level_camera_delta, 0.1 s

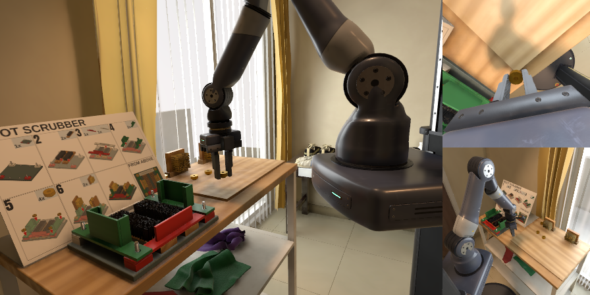R -8 234 766, 1 100 1, 86 -1 51, 27. Base. Camera 314, -1 20 98, 100 6 0

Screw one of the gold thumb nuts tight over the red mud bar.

R491493447499500500473 B500500500
